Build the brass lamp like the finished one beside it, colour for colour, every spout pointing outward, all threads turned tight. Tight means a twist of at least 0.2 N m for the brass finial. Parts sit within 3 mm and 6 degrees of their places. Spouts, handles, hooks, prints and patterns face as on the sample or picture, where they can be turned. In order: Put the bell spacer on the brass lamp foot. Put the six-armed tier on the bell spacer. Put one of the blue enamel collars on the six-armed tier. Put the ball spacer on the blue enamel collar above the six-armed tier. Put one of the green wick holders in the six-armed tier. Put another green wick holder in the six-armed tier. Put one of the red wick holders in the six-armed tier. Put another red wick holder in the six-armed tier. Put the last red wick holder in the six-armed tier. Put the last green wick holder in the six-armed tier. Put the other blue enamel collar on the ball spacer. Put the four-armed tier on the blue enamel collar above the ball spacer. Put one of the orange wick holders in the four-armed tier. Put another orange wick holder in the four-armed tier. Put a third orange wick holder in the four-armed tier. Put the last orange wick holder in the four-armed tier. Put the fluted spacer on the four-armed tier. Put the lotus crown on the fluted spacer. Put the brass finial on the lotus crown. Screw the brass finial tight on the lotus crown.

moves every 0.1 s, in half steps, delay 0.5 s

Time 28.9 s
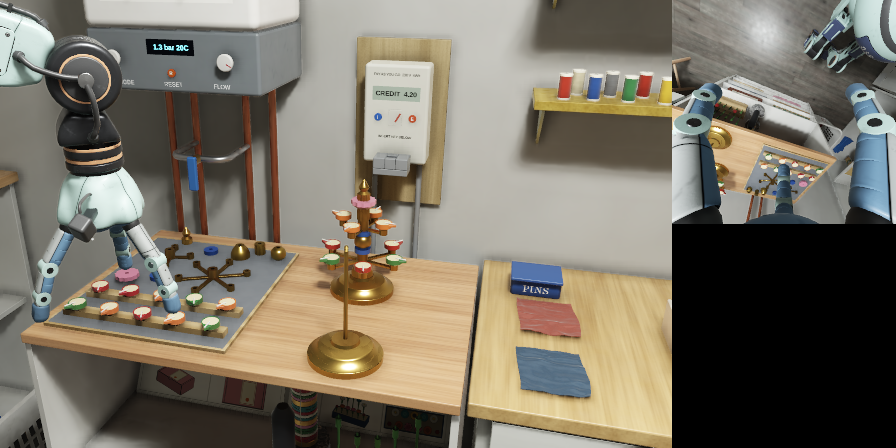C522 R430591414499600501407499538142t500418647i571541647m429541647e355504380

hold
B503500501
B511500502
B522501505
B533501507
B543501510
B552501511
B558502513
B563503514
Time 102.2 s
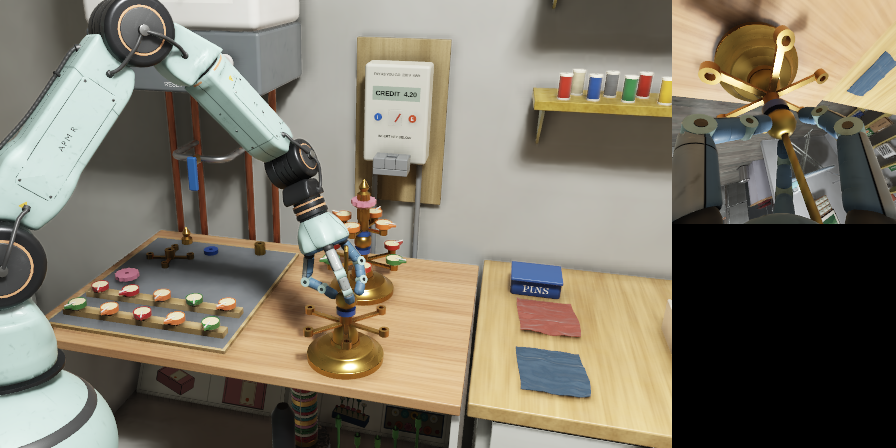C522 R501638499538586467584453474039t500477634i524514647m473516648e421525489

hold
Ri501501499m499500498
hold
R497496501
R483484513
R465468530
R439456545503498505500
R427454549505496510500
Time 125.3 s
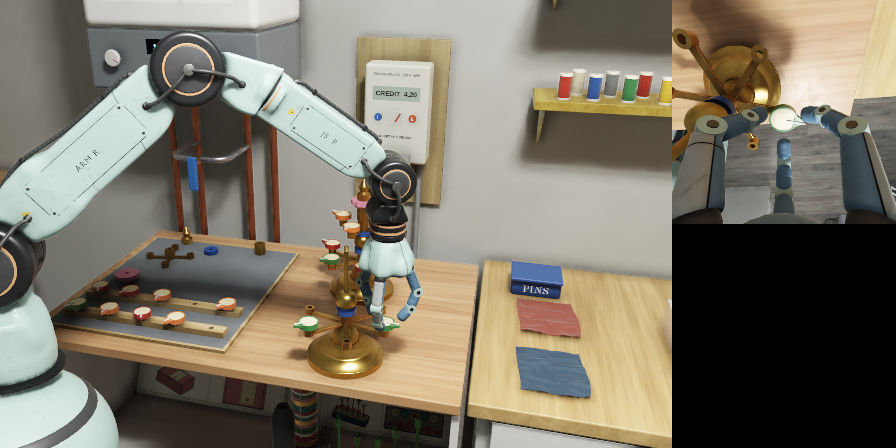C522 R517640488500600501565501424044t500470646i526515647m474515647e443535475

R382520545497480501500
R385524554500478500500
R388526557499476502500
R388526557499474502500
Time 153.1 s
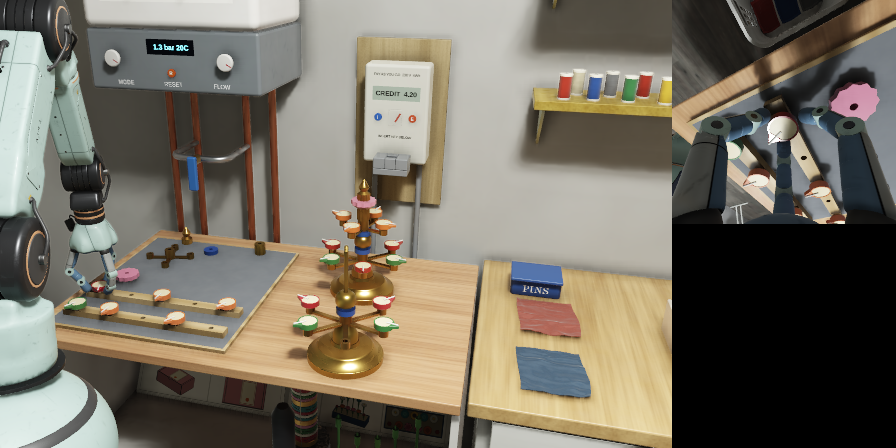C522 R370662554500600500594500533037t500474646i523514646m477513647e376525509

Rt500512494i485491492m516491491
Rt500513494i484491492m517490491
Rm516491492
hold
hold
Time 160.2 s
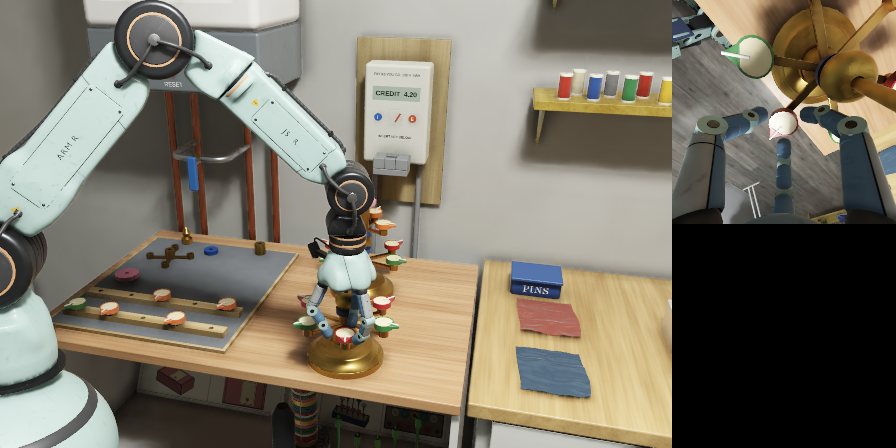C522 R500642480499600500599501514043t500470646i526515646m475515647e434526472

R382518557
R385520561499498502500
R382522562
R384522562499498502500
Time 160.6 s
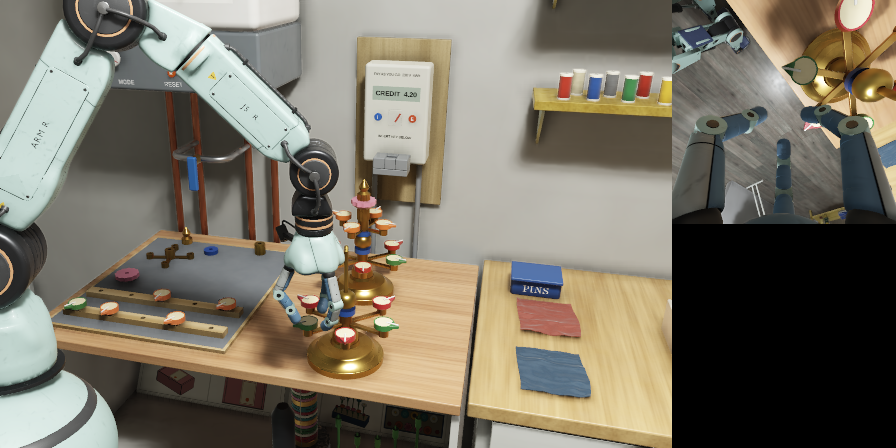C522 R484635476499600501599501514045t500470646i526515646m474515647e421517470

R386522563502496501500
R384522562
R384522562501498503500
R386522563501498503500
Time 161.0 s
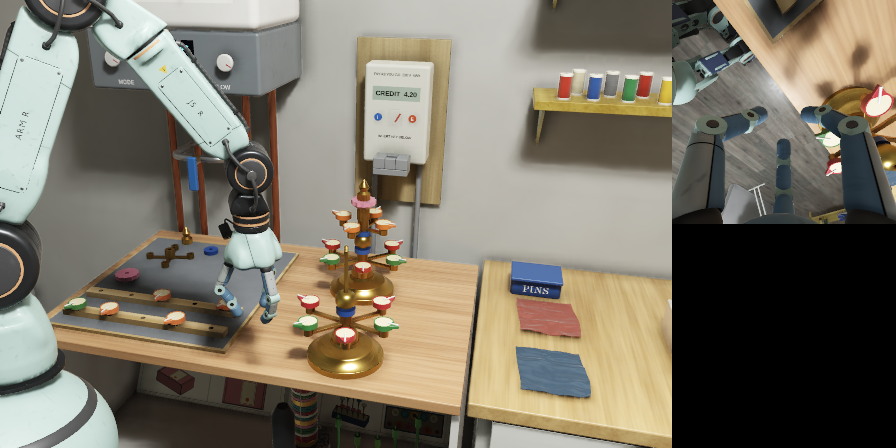C522 R458639488500600500599500515045t500470646i526515646m474515647e406511472

R386520563501498503500
R387518561501496503500
R382518562
R380518561
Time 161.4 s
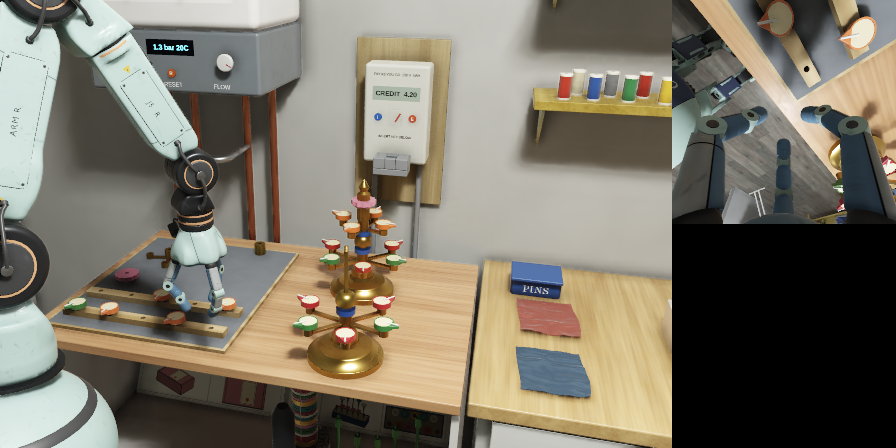C522 R433644501500600499599500517045t500470646i526515646m474515647e395509474

R380514561501498503500
R384512558
R385510554
R397508548
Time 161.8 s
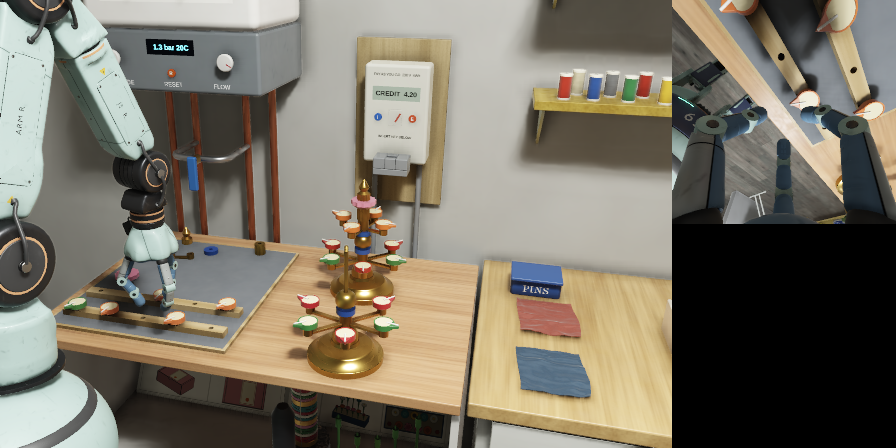C522 R409648514500600499598500519045t500470646i526515646m474515647e389509478

R413506540502498501500
R433504530
R450502523501500503500
R472500514
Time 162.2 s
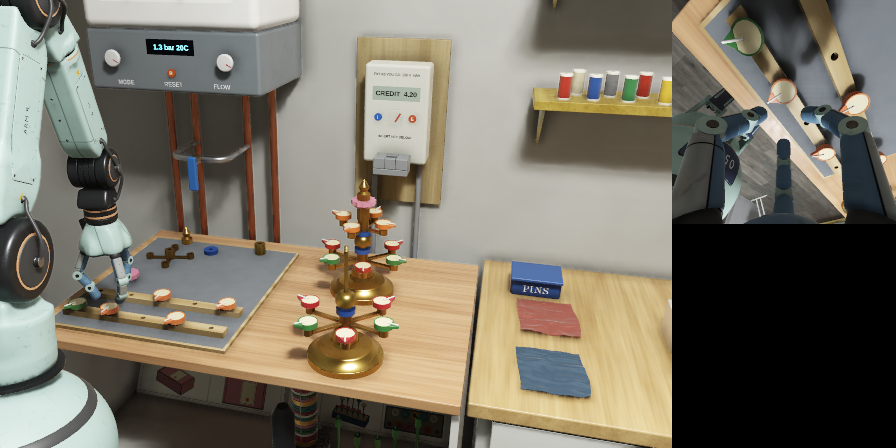C522 R384651526501600499598500520045t500470646i526515646m474515647e383511485

hold
hold
hold
hold
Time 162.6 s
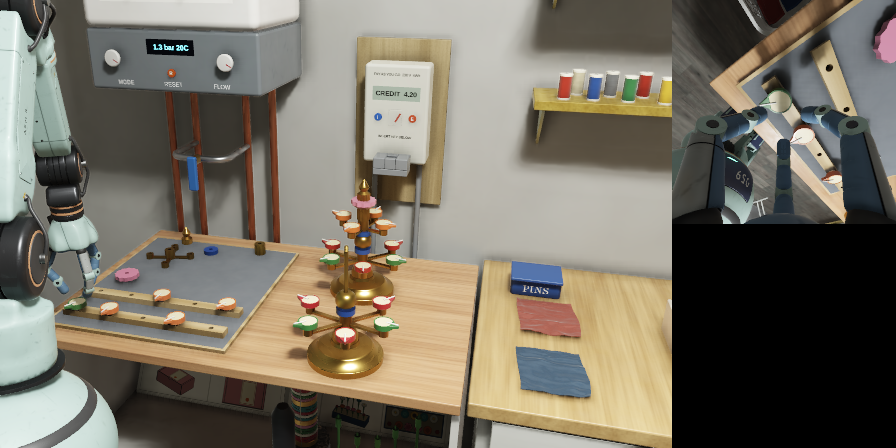C522 R367652533501600499598499521045t500470646i526515646m474515647e377514492

hold
hold
R499518502500506500500
R499534502500514500500
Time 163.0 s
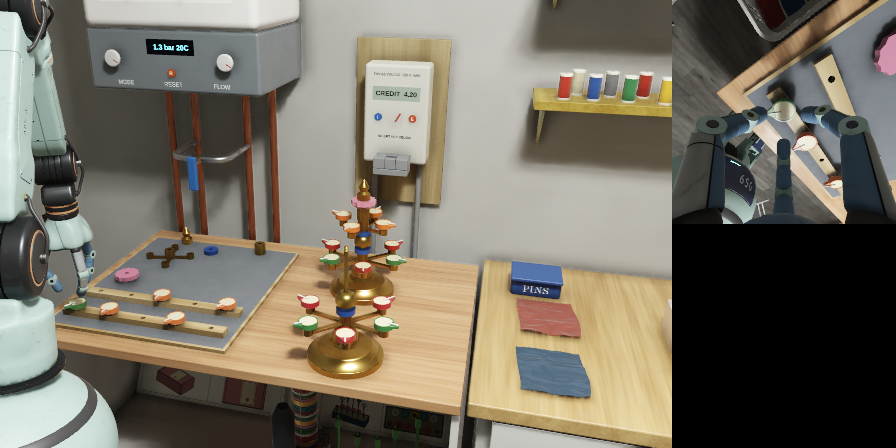C522 R365652534500600499598500521045t500470646i526515646m474515647e375514493

R499536502500518500500
R500532500500518500500
R500526500500514500500
R500520500500508500500
R500512500
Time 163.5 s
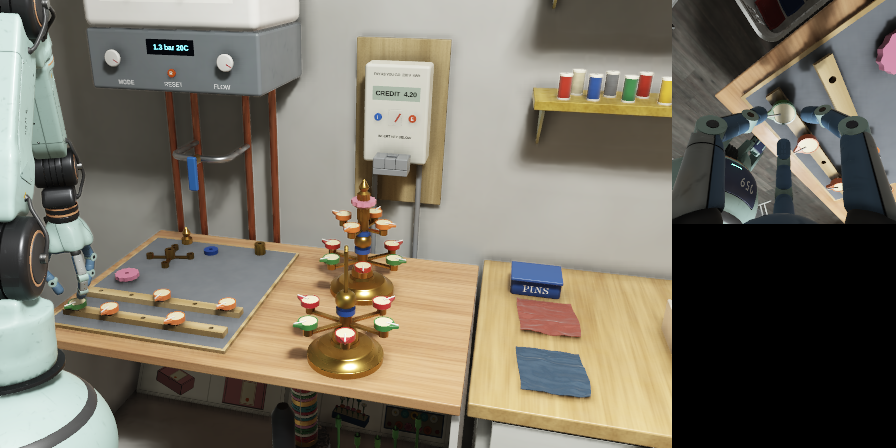C522 R365654534500600499598500518045t500470646i526515646m474515647e375515494

hold
hold
hold
Rt500505500i496498500m505498500
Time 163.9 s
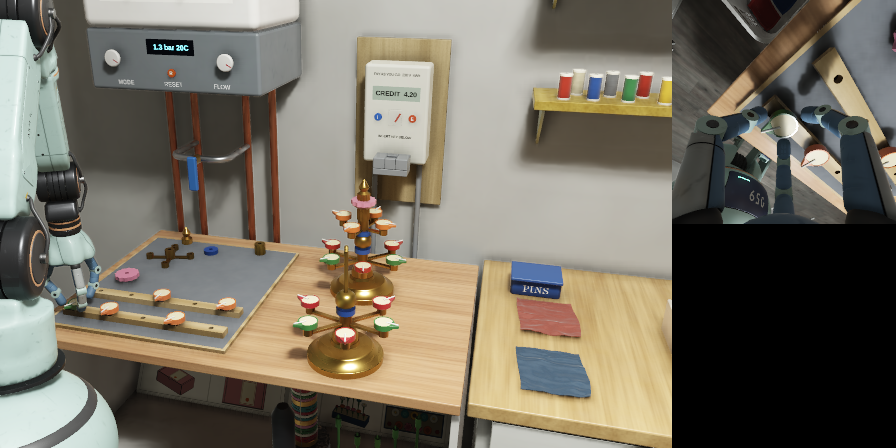C522 R365661535500600499600500506045t500470646i526515646m474515647e374519500

hold
Ri496498500m505497500
Rt500505500i496497500m505497500
Ri496497500m505497500
Rt500499500i496497500m501499499
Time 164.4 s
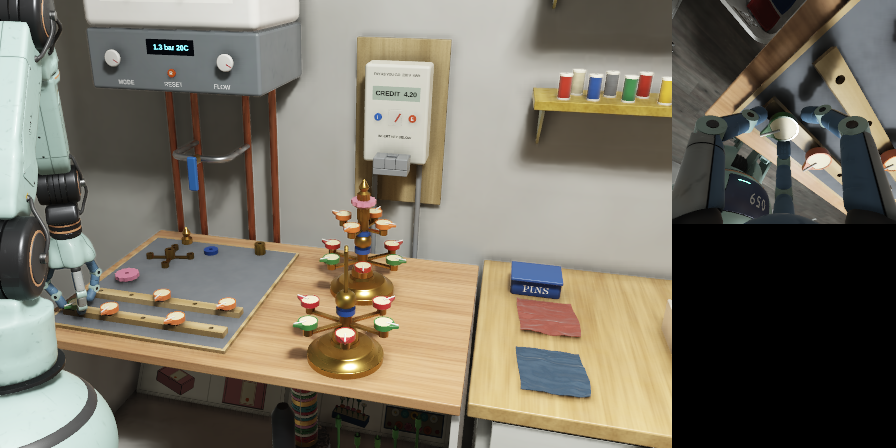C522 R365662534500600499600500506044t500470646i526515646m474515647e374520502

Rt500502499i498499499m504497498
Rt500508497i492496496m510494495
Rt500514495i487493494m516491493
Ri487493494
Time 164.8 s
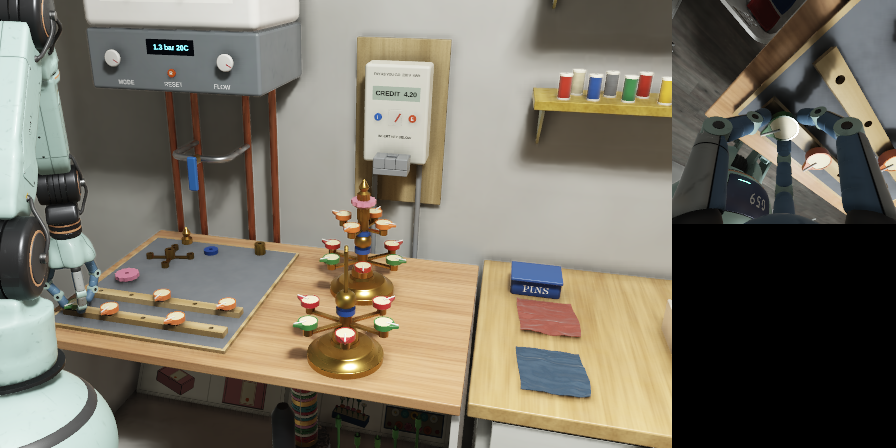C522 R365662534500600499600500506033t500475647i521513646m479512647e374520502

Rt500510496i490494495m512492494
hold
hold
R500480500500502500500
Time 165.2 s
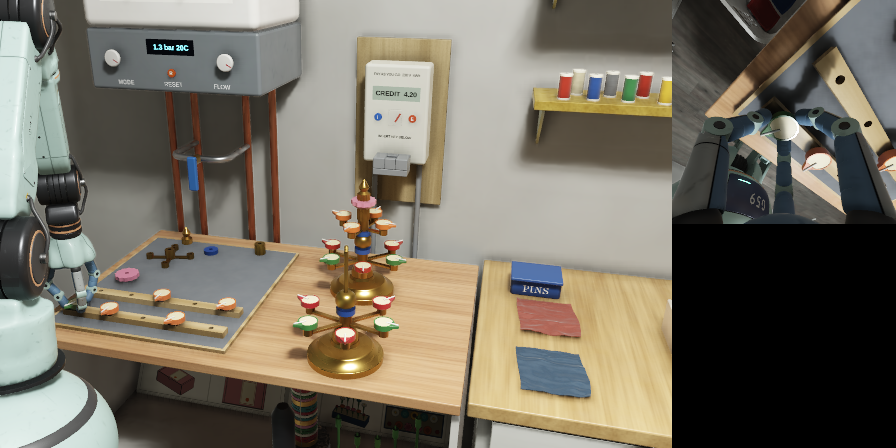C522 R365662535500600499600500506031t500476647i520511646m480512647e374520502

R506458500500506500500
R536446499500516500500
R570446500500528500500m511491495
R599456501500536500500
R616472499500542500500t500511496i488494495m513490494
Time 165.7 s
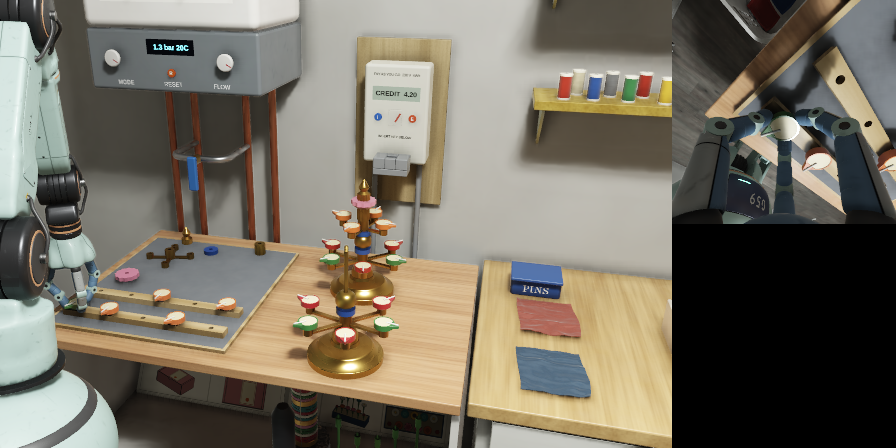C522 R365662534500600499600500506030t500477646i520511646m481512647e374520502

R623482499498550499500t500512495i486493494m515489492
R628484501499556497500t500514494i485492493m517488491
R626486500499560497500
R625488500501566498500
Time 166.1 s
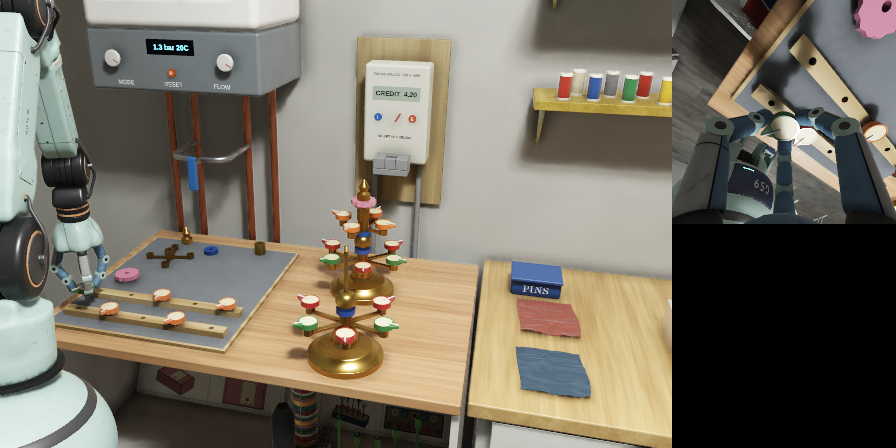C522 R372652535500600500600500494030t500477646i520511646m481512647e378514492

R623488499501572498500
R618490500499572497500
R618490501499572497500
R616490501499572497500
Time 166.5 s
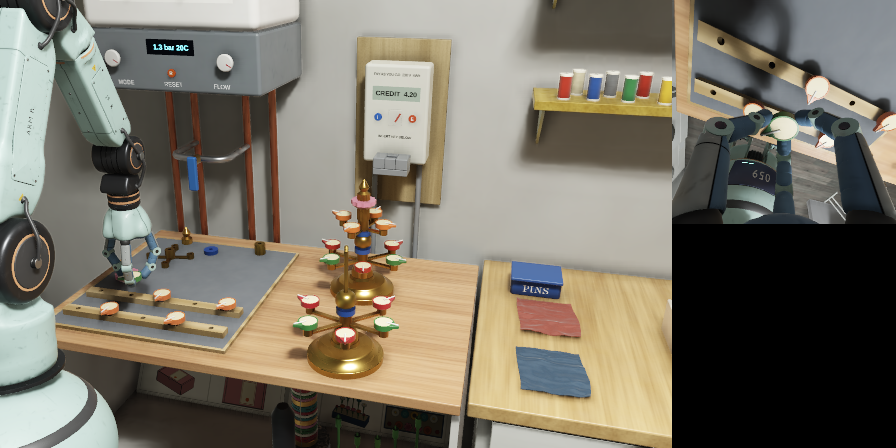C522 R398646535499600500591501459030t500477646i519511646m480511647e387512488

R613490498499572497500
R614488494499572497500
R618488489498570499500
R620488481500568500500
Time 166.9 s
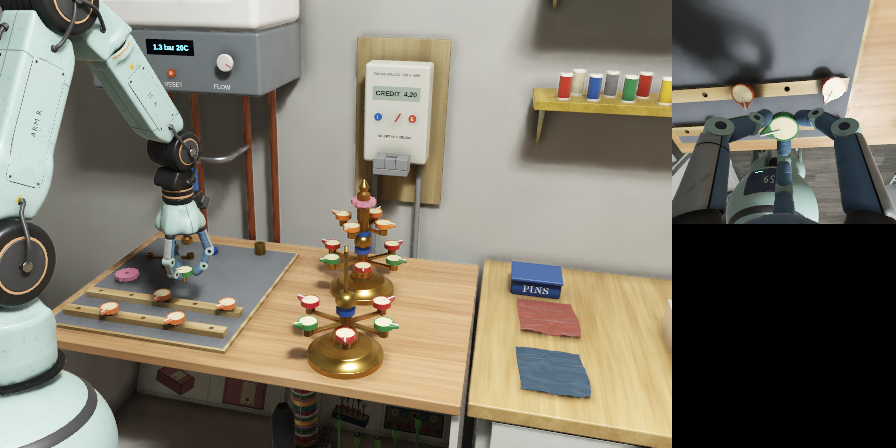C522 R423644535498600500560501420030t500477646i519511646m480511647e395514488

R623488472501564498500
R621488465499558497500
R615488458499550497500
R606488455499542497500
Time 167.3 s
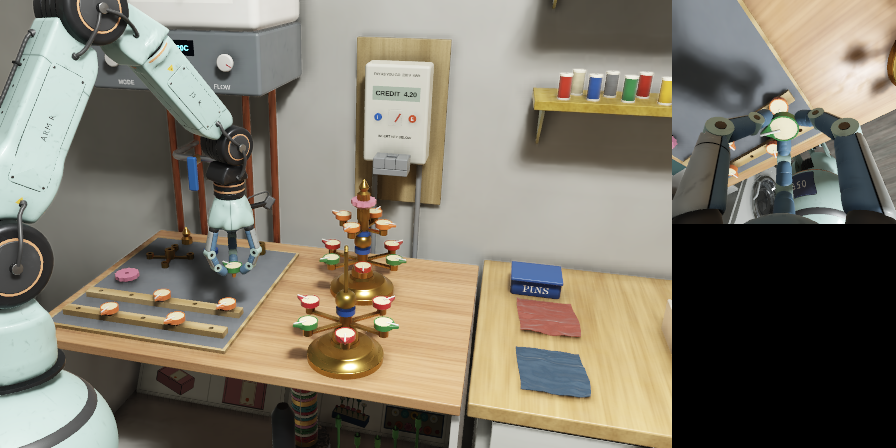C522 R448641534499600500510500400030t500477646i519511646m480511647e405518490

R594490458501536498500t500511495i489492495m514490493
R579492465500528500500t500513495i487491494m516489492
R559494474498520499500t500512495i489492495m514490493
R544494481499514497500t500510496i491494496m511491494
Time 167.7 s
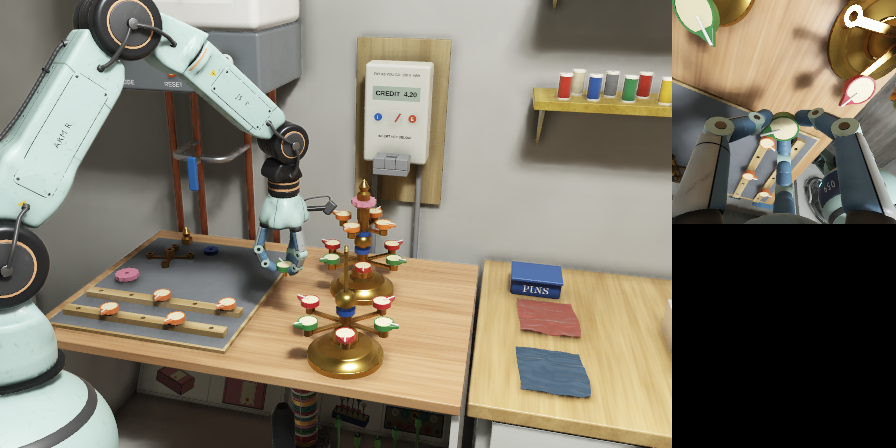C522 R475638529498600501462500407030t500477646i519511646m480511647e418523490

R523498489
R508498496501502498500
R500500500
hold
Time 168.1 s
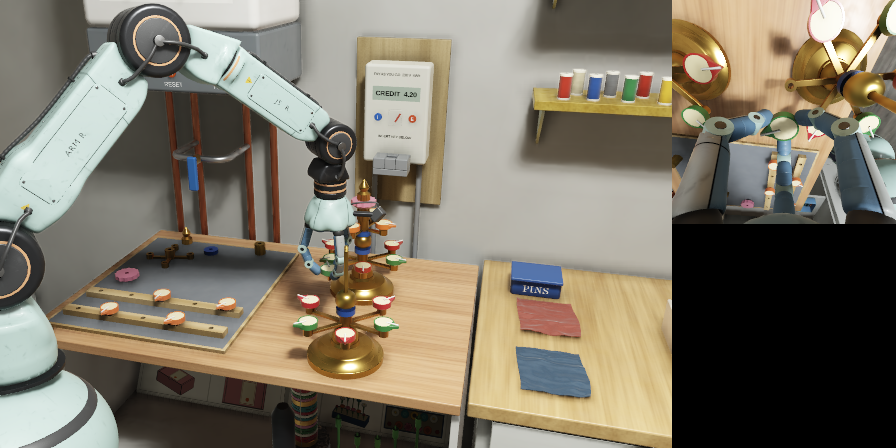C522 R495636520498600501439500421030t500477646i519511646m480512647e429529488

hold
hold
hold
hold
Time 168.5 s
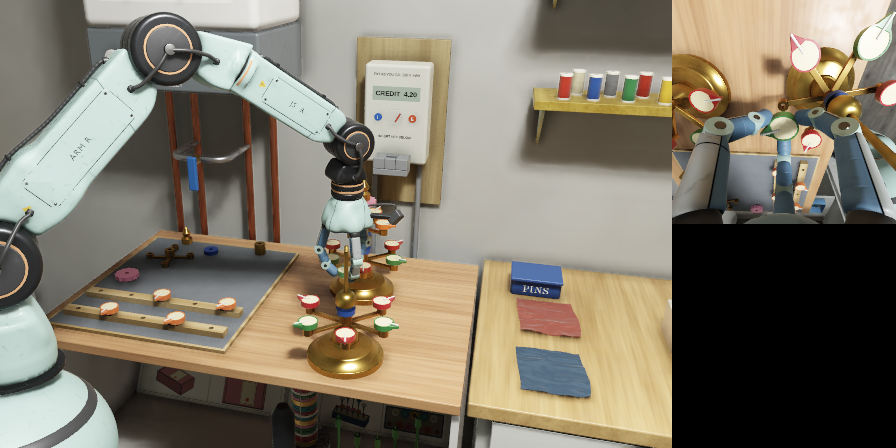C522 R501635518499600501434500425030t500477646i520511646m480511647e432531487

R502518501500514500500
R501536503502526501500
R499542502502520501500
R500534500503510499500
R500524500
R500516500
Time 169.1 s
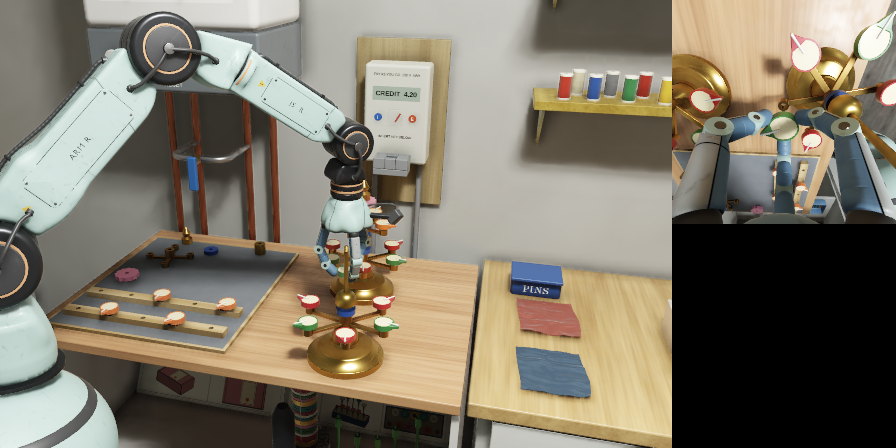C522 R501635518500600501433500426030t500476646i520511646m480511647e432531487

R500512500
R500510500
R500506500
hold
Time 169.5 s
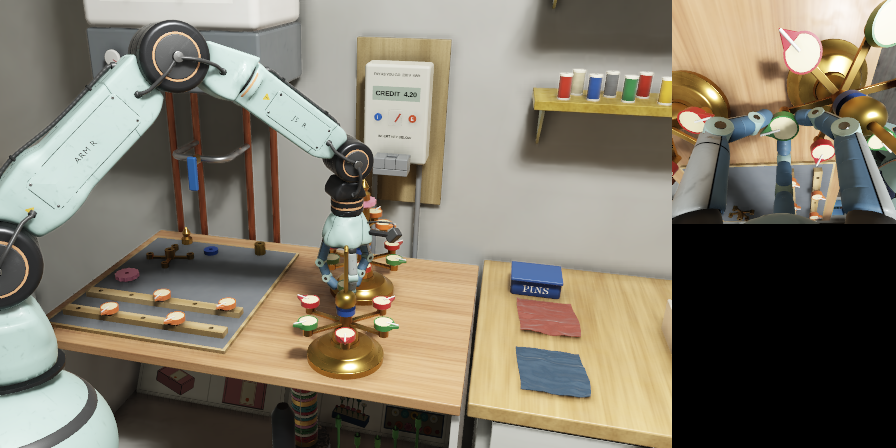C522 R501643518500600502424501435030t500476646i520511646m480511647e434534488

hold
Rt500508497i493496497m508493496
Rt500503499i498499499m503498499
Rt500499500i501500500m499500500
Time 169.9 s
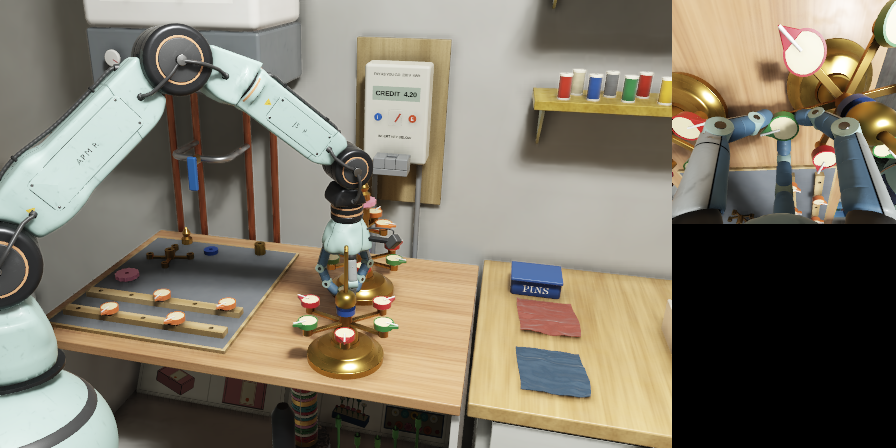C522 R501646518500600502424501435030t500476646i520511646m480511647e435535488

Rt500497500i503501500m497501500
Rt500495500i504502500m496502500
Rt500495500i505503500m495503500
Rt500497500
Rm498501500
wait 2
R497476501500496500500
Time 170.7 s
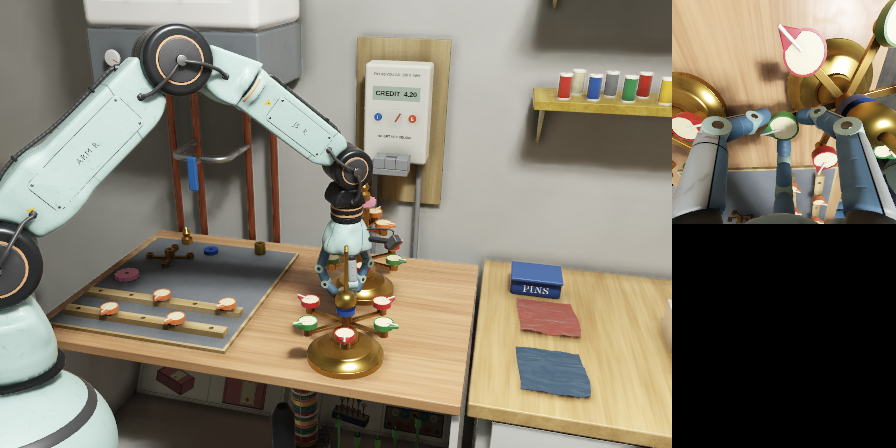C522 R501646518500600502424501435036t500473647i522512646m477513647e435535488

R495454503500494500500
R497462501500494500500
hold
hold
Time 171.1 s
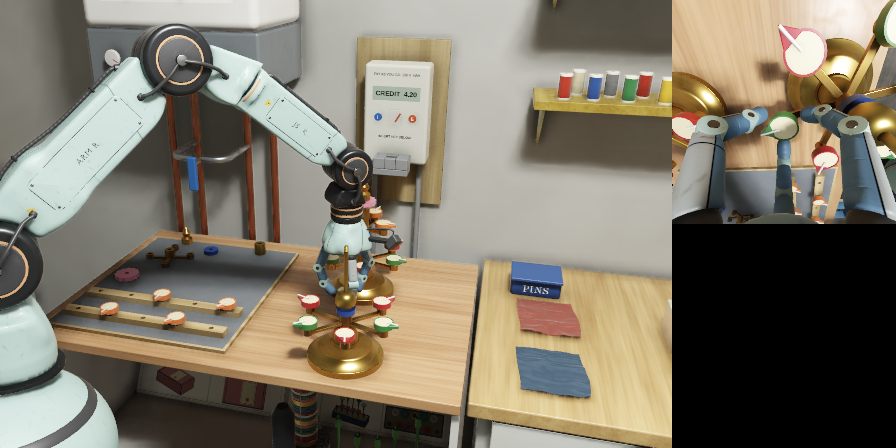C522 R501646518500600502424501435044t500470647i526515646m474515647e435535488

hold
R461494521504472501500t500506500i495498500m505497499
R425492540508444501500t500510500i491495500
R413498547509432499500t500505500m505497500
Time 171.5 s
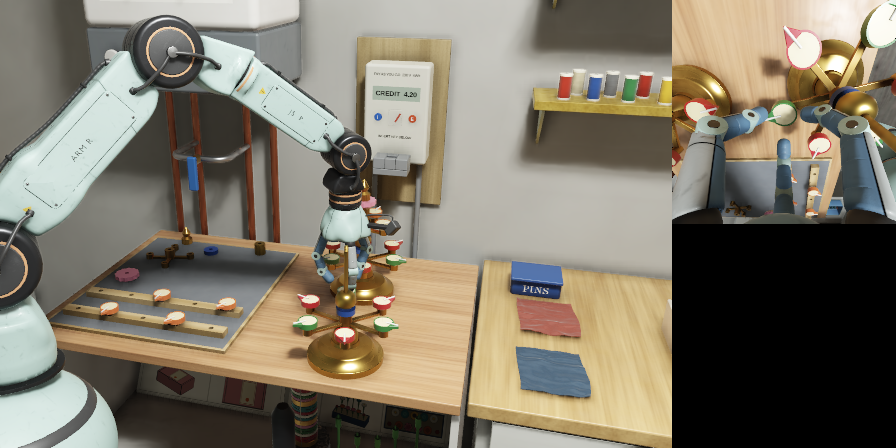C522 R501639518500600502427502432044t500470647i526515646m474515647e433532487

R418508544511430499500t500505500i496498500m504498500
R427514543511430499500t500503500i497498500m504498500
R434514541511430497500t500501500i499500500m501500500
R439512543512428496500t500505498i493496497m507496497
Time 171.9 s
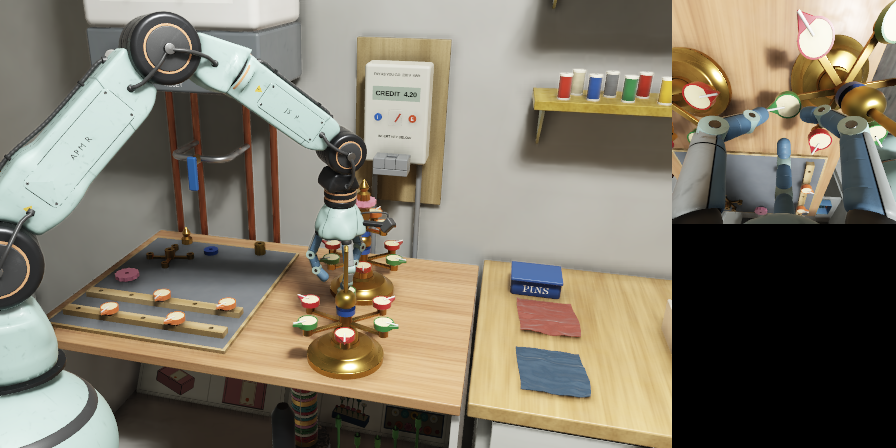C522 R496639521499600504437503423039t500473647i524514646m476514647e431531487

R448510542513430494500t500501500i499499500m502499500
R455512540513432494500t500505498i496497498m505497498
R457512540513430492500t500507497i492495496m508495496
R461510540514430490500t500499501i502501501m499500501
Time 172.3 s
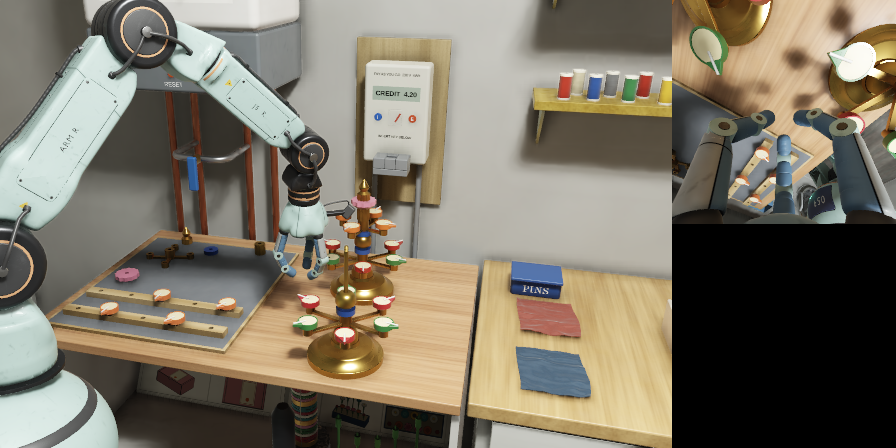C522 R478641531497599511484510402026t500480647i518510646m481511646e422525489

R463508540514432490500t500496502
R465510541515430488500m495503503
R468510540515432486500
R470510540515432486500
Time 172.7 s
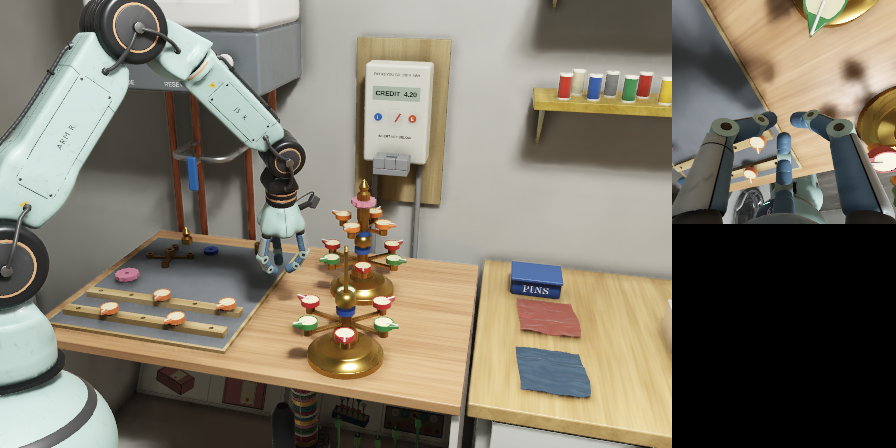C522 R467643540495598518535519408018t500483645i514508645m485509645e418524491

R472510539516432484500
R471510541516432482500
R471508541517434480500
R471508543517432480500
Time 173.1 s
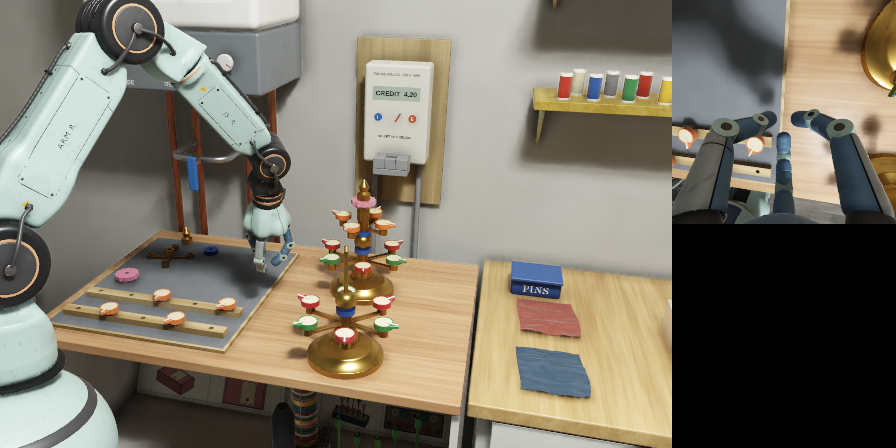C522 R459645549492597525578521441021t500481647i516509646m484509646e416525494

R471510543518432479500
R471510543518434479500
R470510545518434477500
R470510547519436475500
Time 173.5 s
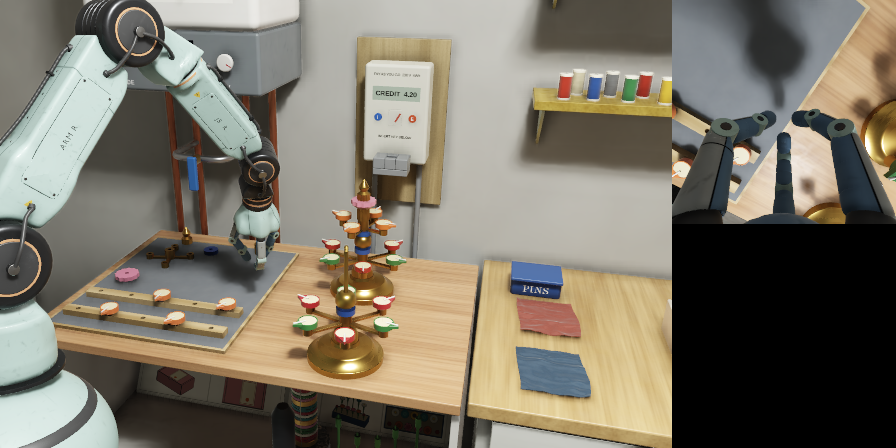C522 R453647558490594532598514488022t500481647i516509646m484509646e415526497

R468510546519436475500
R465512549520436473500
R466512552520438473500
R462512557520436471500
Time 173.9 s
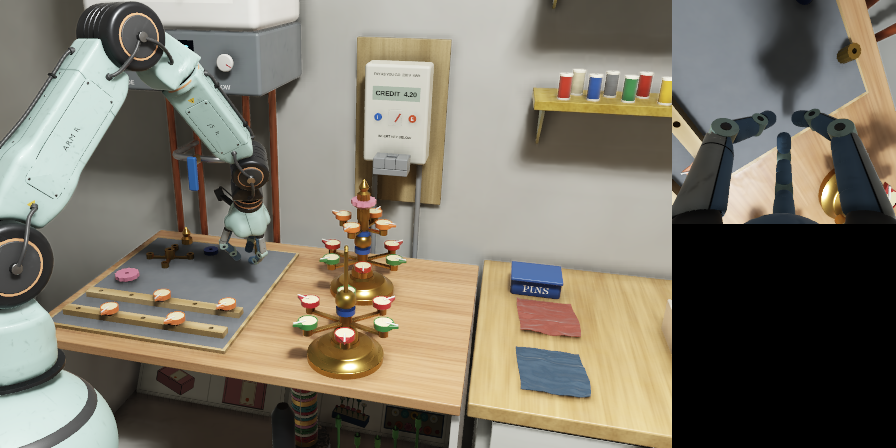C522 R446649568488591538593497537022t500481647i516509646m484509646e414528501

R458512562521438469500
R454514567521440469500
R451516570522440467500
R453516571521446469500
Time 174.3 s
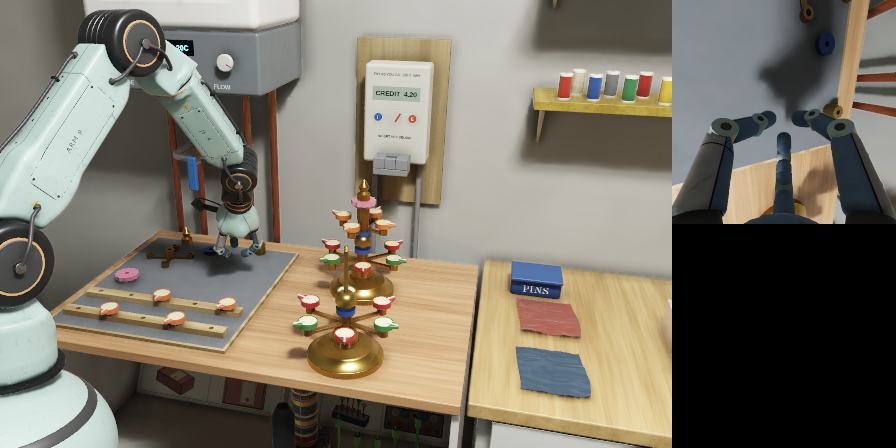C522 R439652578486588545563473573022t500481647i516509646m484509646e412531505

R455514565517454474500
R463510553515464480500
R474508540511474485500
R486504523507486492500
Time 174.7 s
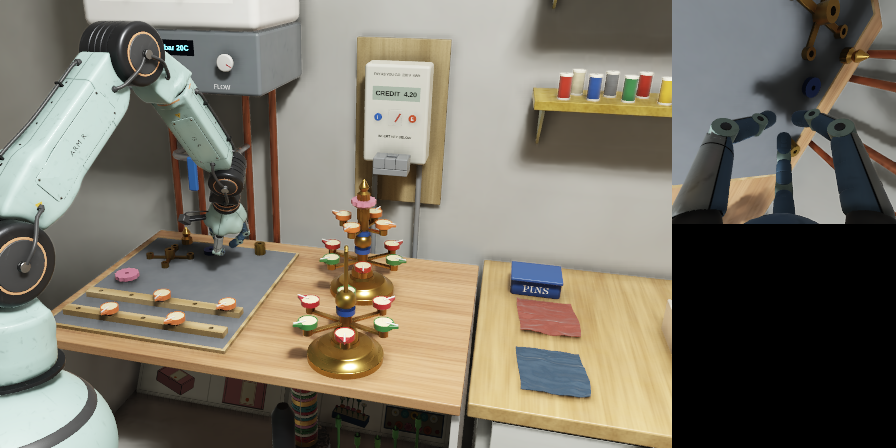C522 R430654592483584551516451586022t500481647i516509646m484509646e410536511

R496500507
hold
hold
Rt500509500
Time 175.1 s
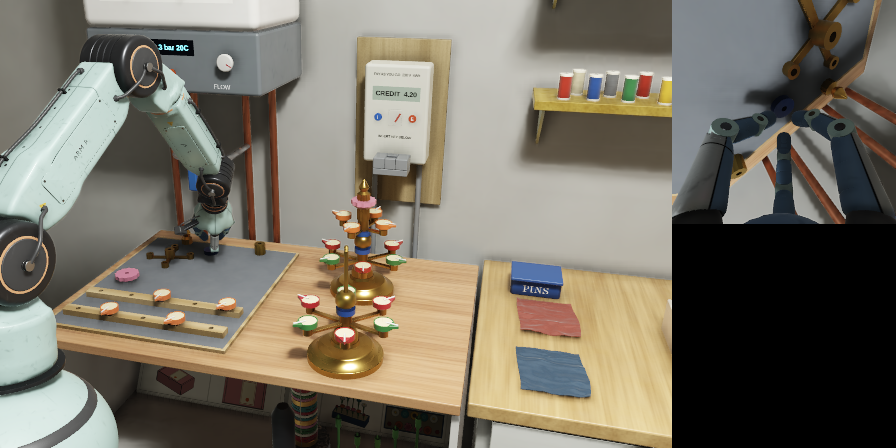C522 R421657605482581556480441579022t500481647i516509646m484509646e407541518

Rt500519491
Rt500524484
Rt500523483
Rt500520480
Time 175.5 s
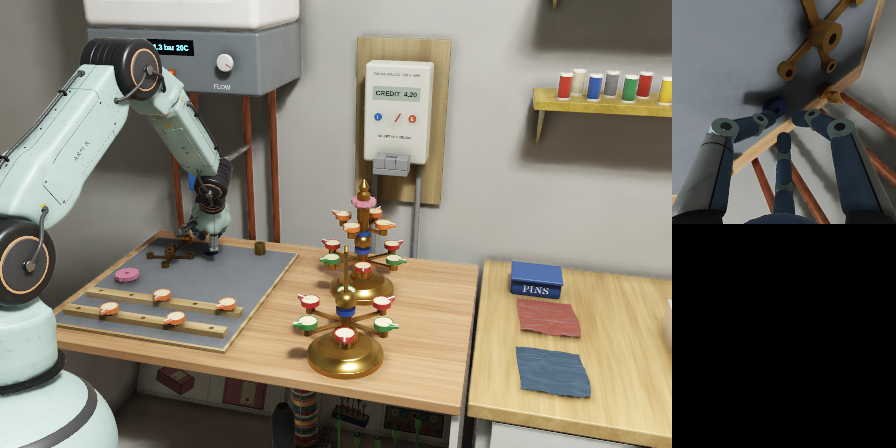C522 R420657607481580557476440577022t500481647i516509646m484509646e406543520

Rt500516483
Rt500514484
Rt500511482
Rt500507489
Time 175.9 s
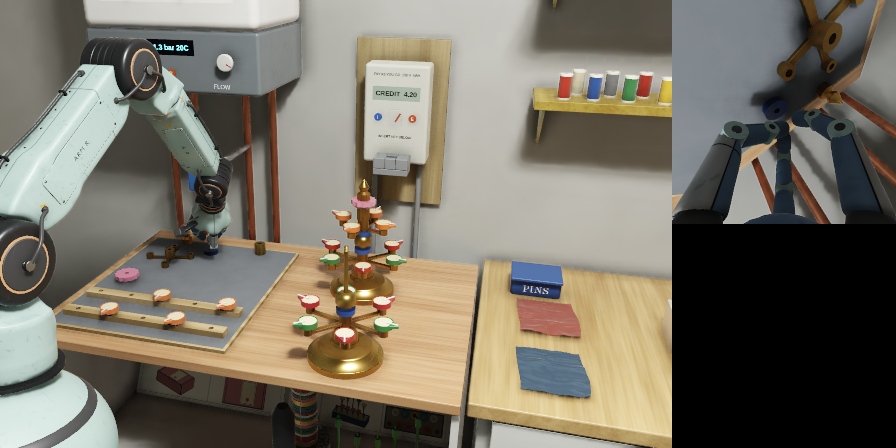C522 R420657607481580557476440577011t500502636i516509646m484509646e406543520

Rt500503493
Rt500500496
hold
Rt500500496
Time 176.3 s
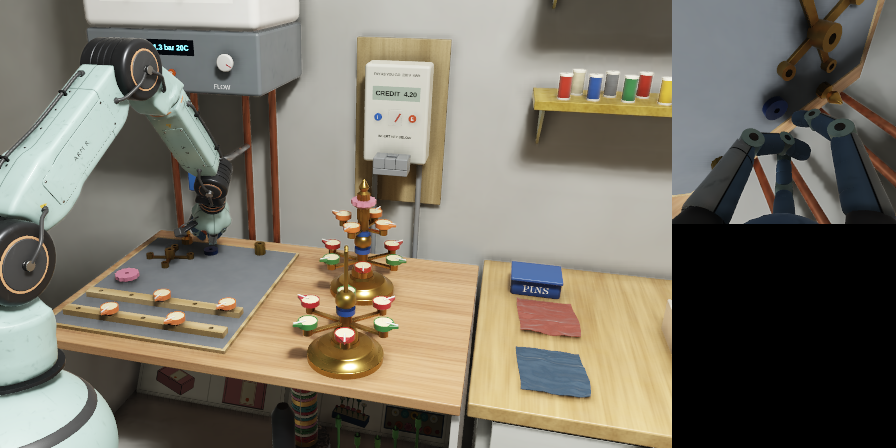C522 R420657607481580557476440577025t500523615i516509646m484509646e406543519

Rt500500496
hold
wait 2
R501512515
R501524530t500500501
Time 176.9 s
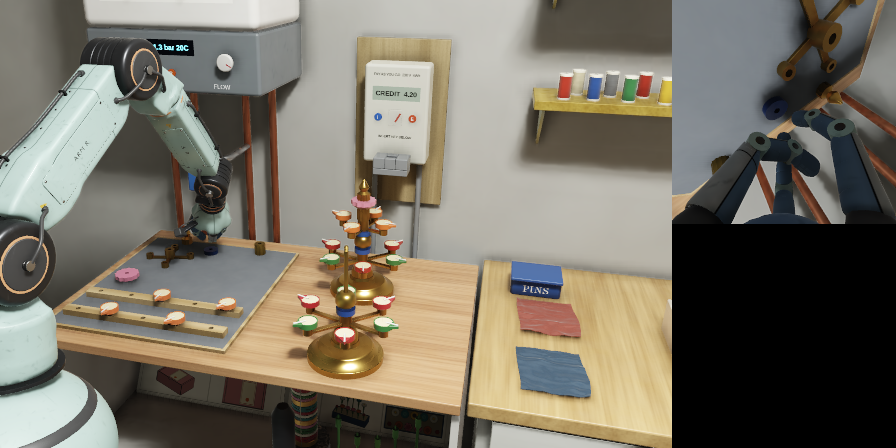C522 R420657607481580557476440577028t500527603i516509646m484509646e406543519

R500532532
R503532524t500501502
R502528513501500498500t500501502
R500522500
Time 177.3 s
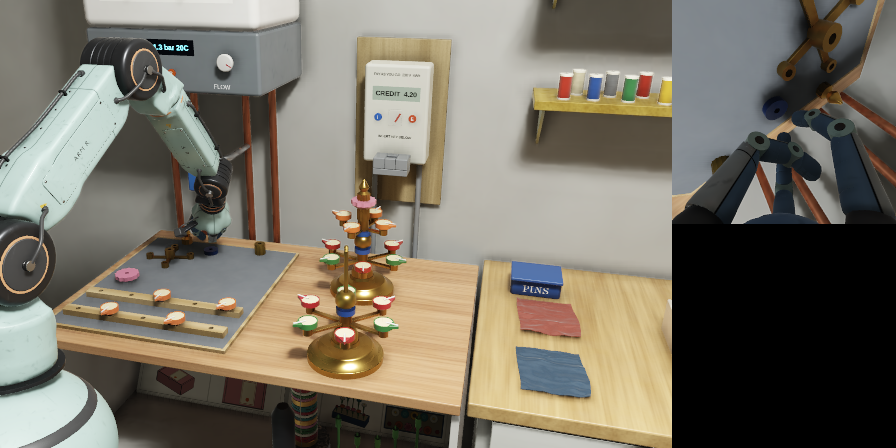C522 R420657607481580557476440577028t500528599i516509646m484509646e406543519

R499512485t500500501
R499504470
R499502458
R499502453i500498500m500498500
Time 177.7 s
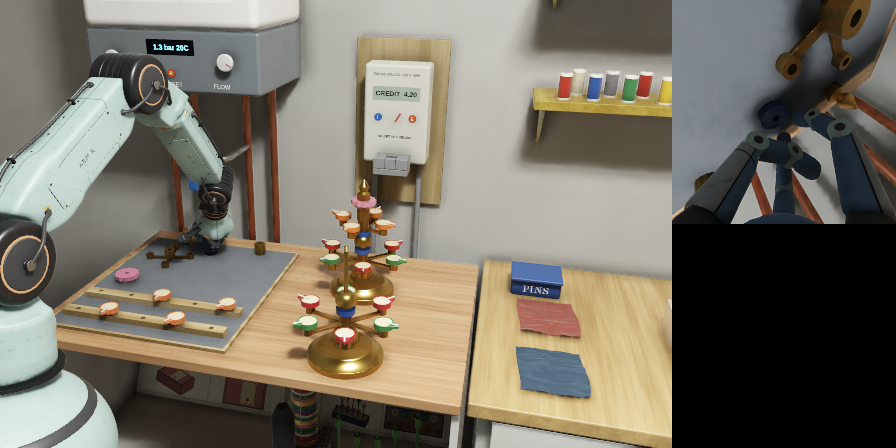C522 R420664613481580556476441577028t500528601i516509646m484509646e407550524

R498502451i501497501m500497501
R498502451i501496501m500496501
R498502451i501495501m501495500
R498504451m502494498
